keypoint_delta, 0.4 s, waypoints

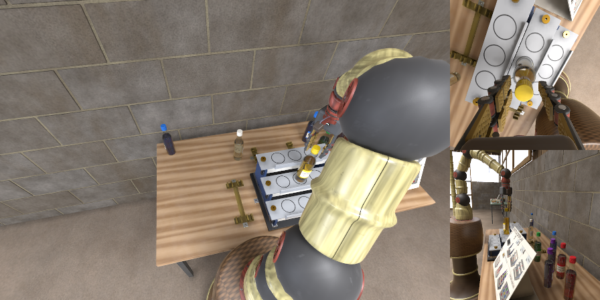R 355 609 505, 0 100 0, 62 0 -79, 47. Base. Camera 1714, 0 77 63, 100 0 0

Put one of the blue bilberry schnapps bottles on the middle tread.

R491464503499499500502499502 B500500500
